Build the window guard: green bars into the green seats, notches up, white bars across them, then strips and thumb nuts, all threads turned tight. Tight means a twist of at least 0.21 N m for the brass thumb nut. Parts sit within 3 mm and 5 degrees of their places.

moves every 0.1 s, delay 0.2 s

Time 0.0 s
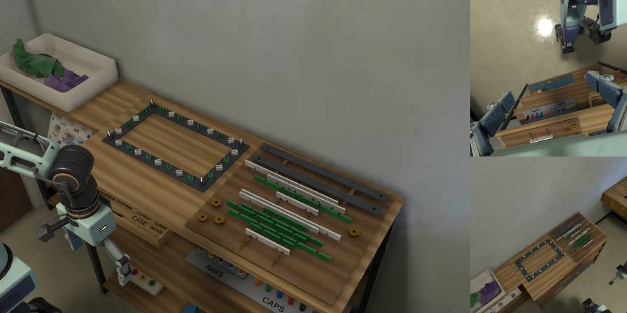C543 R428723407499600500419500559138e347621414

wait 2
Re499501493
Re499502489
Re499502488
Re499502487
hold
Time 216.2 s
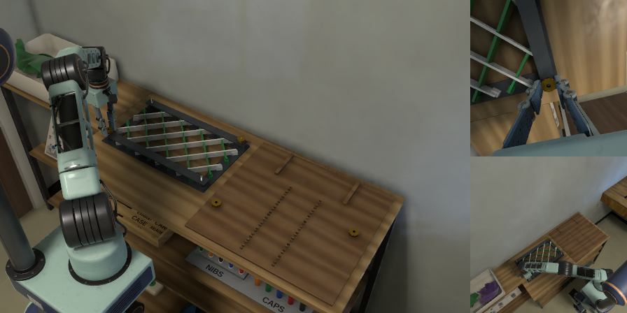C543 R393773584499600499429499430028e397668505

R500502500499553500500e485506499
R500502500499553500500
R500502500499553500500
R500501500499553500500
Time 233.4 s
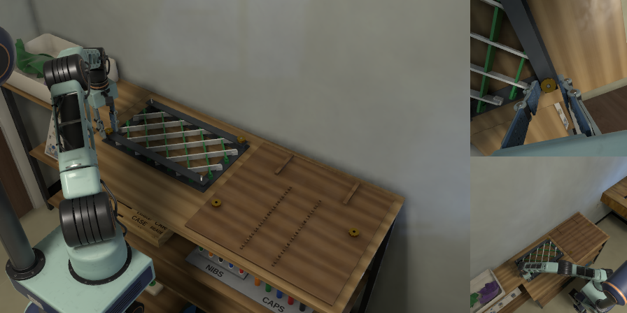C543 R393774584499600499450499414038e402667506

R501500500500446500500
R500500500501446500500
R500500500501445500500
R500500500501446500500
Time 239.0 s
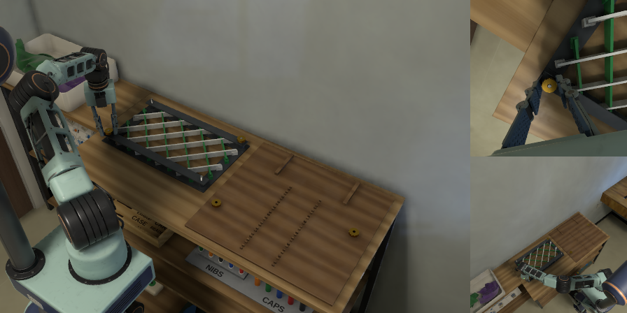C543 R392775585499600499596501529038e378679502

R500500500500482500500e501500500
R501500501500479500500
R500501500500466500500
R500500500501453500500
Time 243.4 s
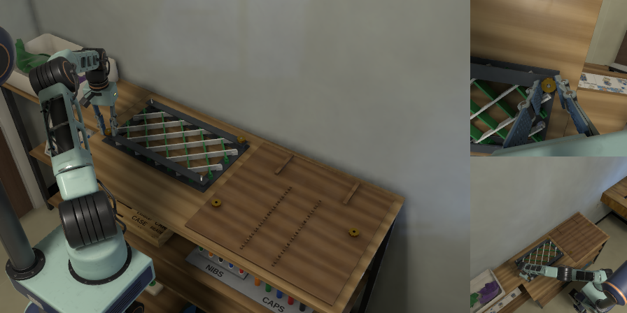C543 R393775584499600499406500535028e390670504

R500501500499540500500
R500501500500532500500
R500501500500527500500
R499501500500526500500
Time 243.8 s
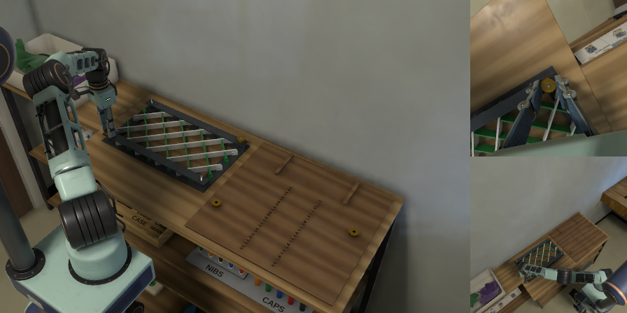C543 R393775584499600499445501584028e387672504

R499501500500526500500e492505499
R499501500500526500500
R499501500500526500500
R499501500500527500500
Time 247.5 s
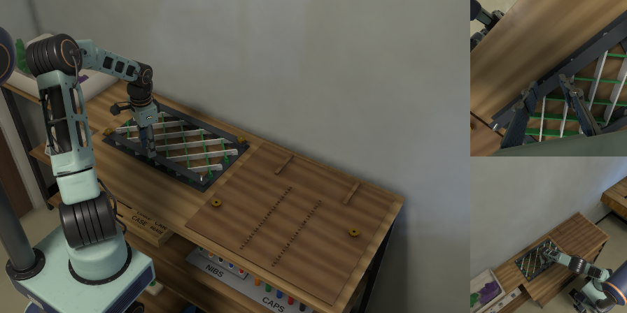C543 R436767548499600500441499581044e407642485

R542500467499481500500
R541500467500481499500
R542500466500481499500
R541500467499482500500
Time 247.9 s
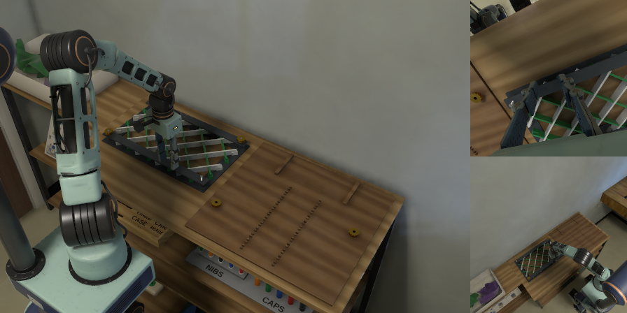C543 R454767534499600500421499561044e418637480

R541500467499482500500
R541501467500481499500
R540500467500481499500
R536501470500483500500
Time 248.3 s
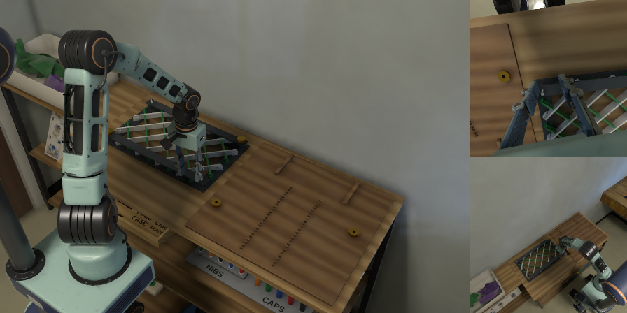C543 R471767519499600500407499537044e430634475

R532503474500486500500
R522510483499491499500e513504503
R510516492499495499500e508507511
R503516498e505507511
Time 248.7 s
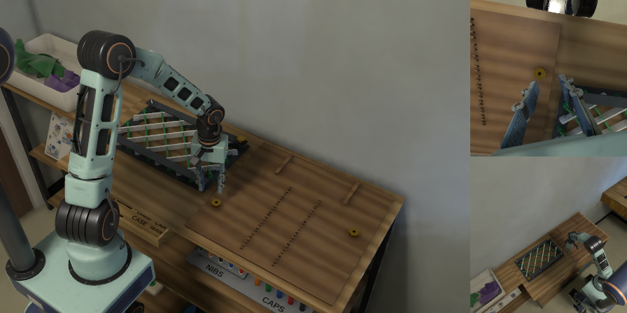C543 R486768506498600500401498514044e439634472

R501511499
R500506500
hold
hold
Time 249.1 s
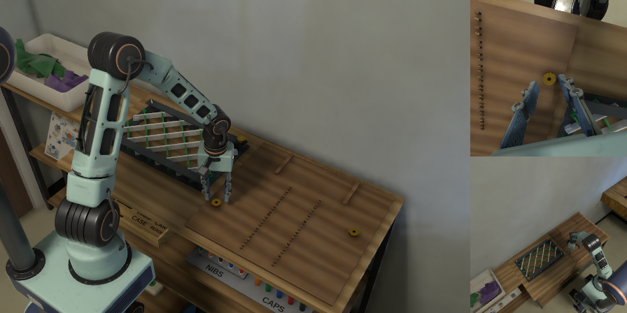C543 R487774505499600500401499511044e441636476

hold
R499503499
R498506498
R499509499500501500500
R499511499
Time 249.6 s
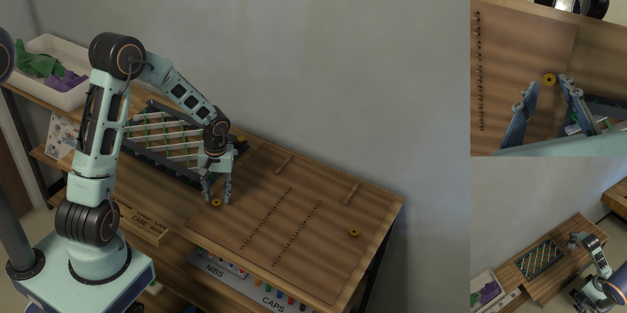C543 R487775505499600500401499512044e441637476

R500510500
R500506500
R500504500
hold
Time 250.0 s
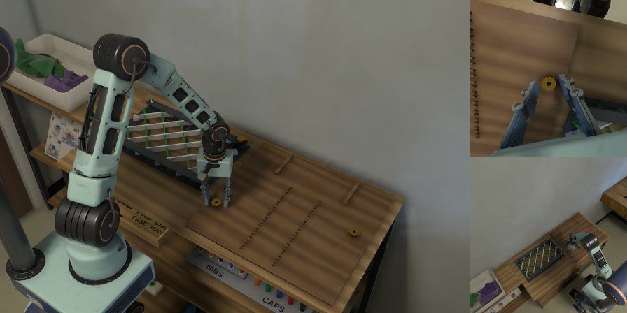C543 R487779505499600500401499513044e443639478

hold
R500500500501500500460
R500500500501500500460
R500500500500500500460
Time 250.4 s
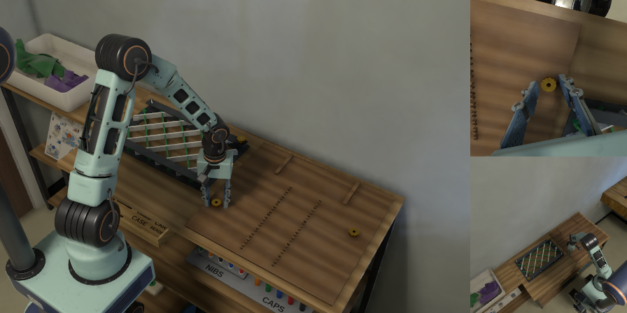C543 R487780505499600500401499512044e443639478

R500500500500500500468
hold
hold
hold
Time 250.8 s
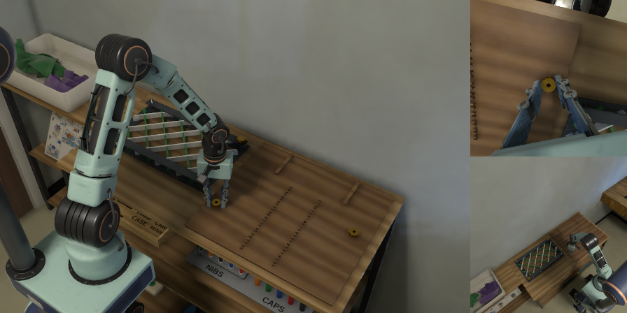C543 R487780505499600500401499512029e443639478

hold
R500495500
R499489501
R498478503500499500500
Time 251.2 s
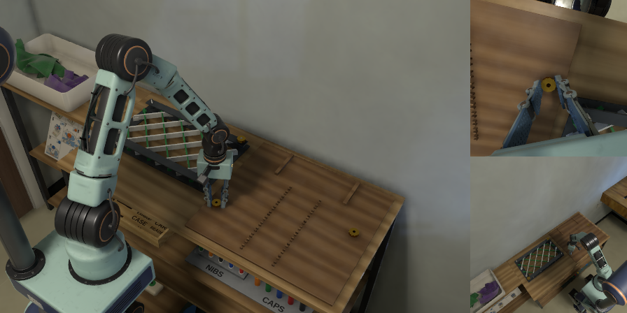C543 R487779505499600500401499512028e443638477

R496469508499497500500
R489469520499492500500
R482476532500487500500
R478486540500484500500
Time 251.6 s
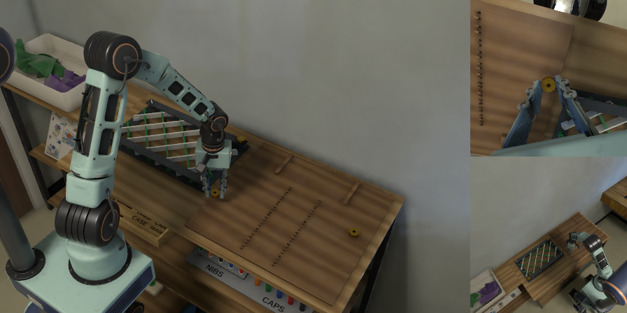C543 R485768509499600500400499507028e437634473

R477495540500484500500
R483503530500488500500
R490506520500492500500
R496508509
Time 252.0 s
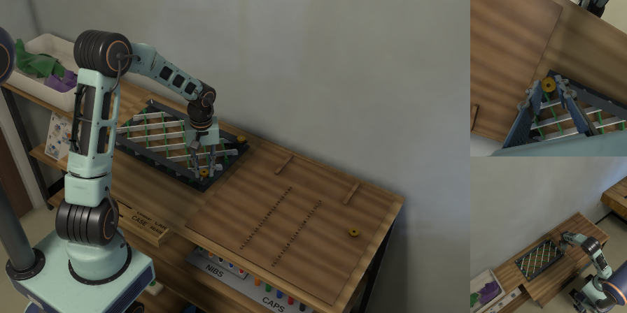C543 R476765525500600499401500485028e433636477

R499508502
R500505499
R500502500501500500500
R500500500e497500501
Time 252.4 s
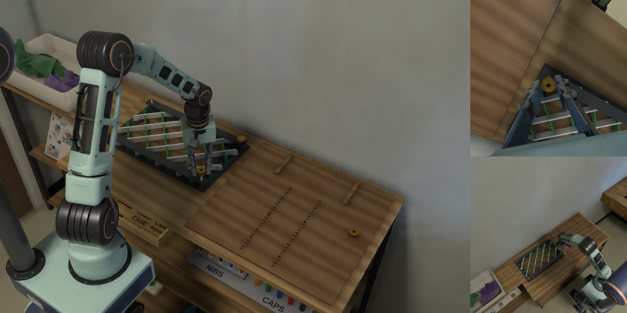C543 R475768527499600499402499482028e434637479

hold
hold
hold
R500502500
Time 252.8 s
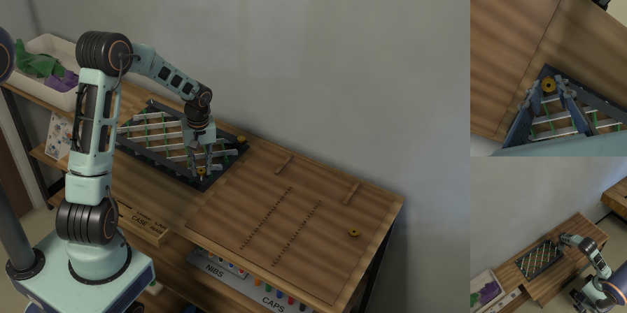C543 R475768527499600500402499482028e433637479

R500505499
R500506499
R500505499
R500505500
R500506500
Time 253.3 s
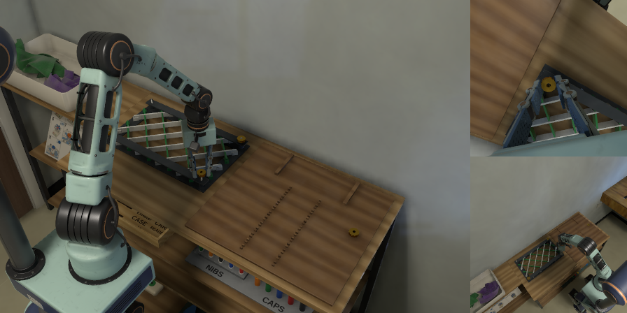C543 R475770527499600500402499482028e434638480

R500506500
R500506500
R500505500
R500504500
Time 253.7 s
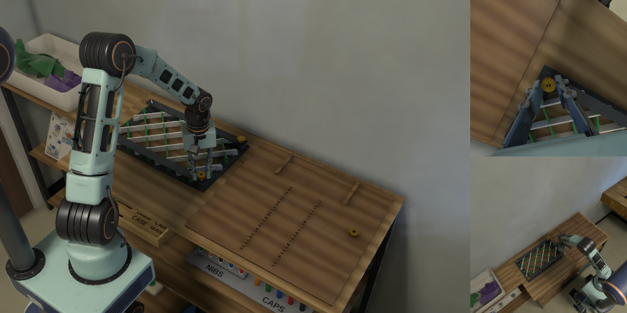C543 R475772527499600500402499482028e434639482

R500504500
hold
R500500500
hold
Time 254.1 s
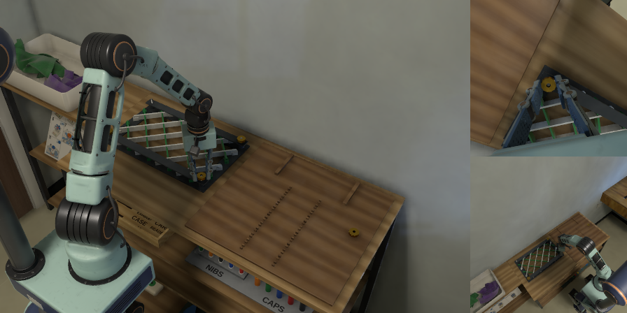C543 R475773527499600500402499482028e435639482

hold
hold
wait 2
R500500500500521500500
R500500500500542501500
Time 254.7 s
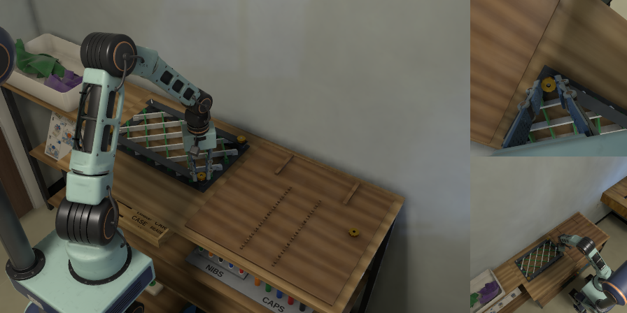C543 R475773527499600500402499482028e435639482

R500500500500550501500
R500500500500551501500
R500500500500550501500e484506510
R500500500500549501500
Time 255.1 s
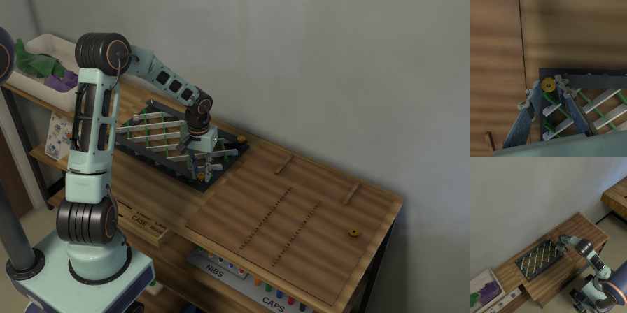C543 R475773527499600500413499549028e430641485

R500500500500551501500
R500500500500551501500
R499500500500549501500
R499500500500550501500
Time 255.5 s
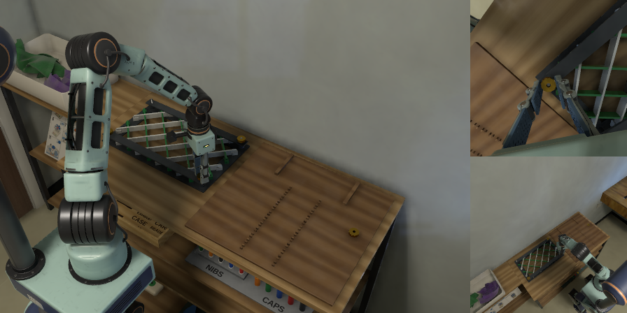C543 R475773527499600500470500596028e423644489

R499500501500550501500e482511511
R499500501500550501500
R499500501500550500500
R499500501499550500500
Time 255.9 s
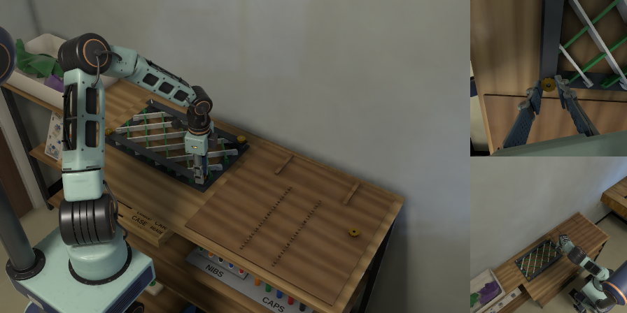C543 R475773526498600500544500590028e416648493

R499500501499550501500
R499500501500550501500
R499500501500549501500e483516511
R499500502499550501500
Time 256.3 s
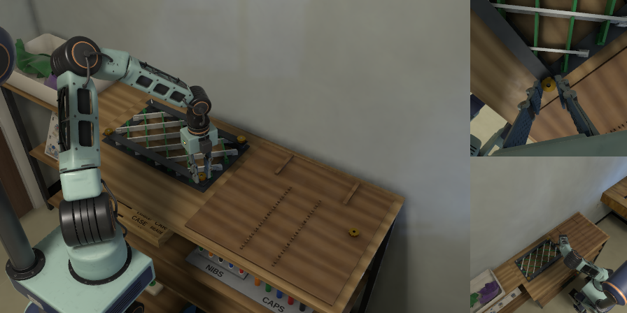C543 R475773526499600501594501535028e410653497

R499500502499550501500
R499500502500547501500
R500500502500529501500
R500500502500507500510
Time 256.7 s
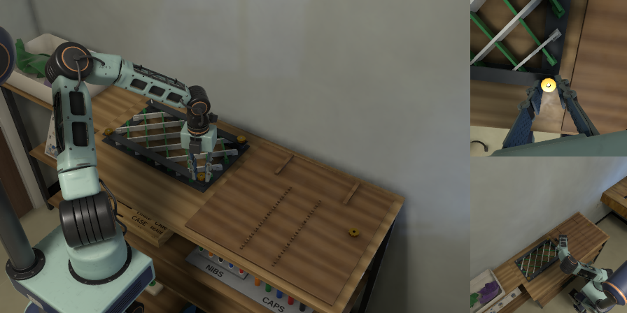C543 R475773526499600500593501462028e403659501

R500500501500479500500
R499500500500456500500
R501500499501447500500e514485491
R501500499500445500500
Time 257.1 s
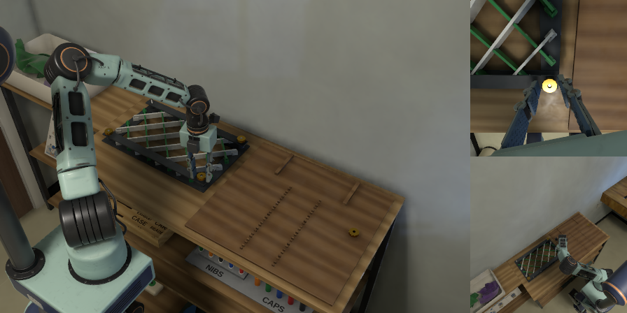C543 R475773527499600500599501485039e405657500

R500500500500444500500
R500500500500445500500
R500500499501444500500
R500500500501445500500e516488490
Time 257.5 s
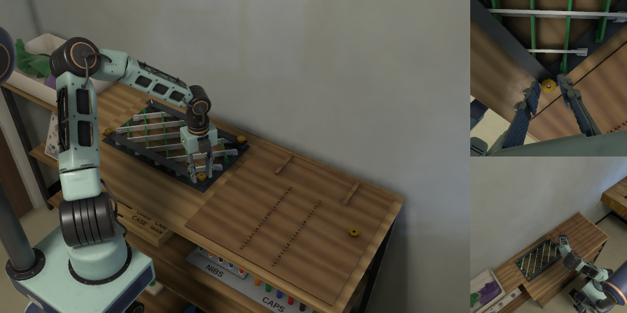C543 R475773527499600500578501563038e412651496

R500500500500446499500
R500500500500445499500
R500500500500446500500
R501500500500446500500
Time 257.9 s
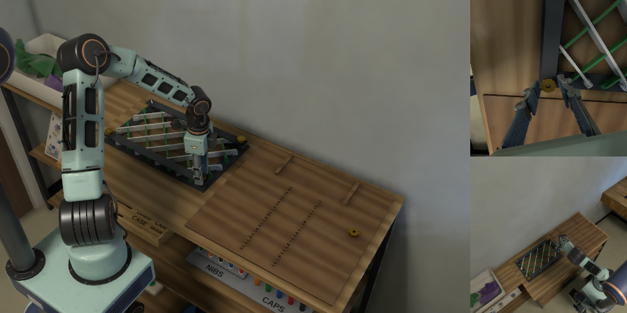C543 R475773527499600500505500600038e419646491

R500500500500445500500
R500500499501446500500e515493491
R500500500501446500500
R500500500500445499500
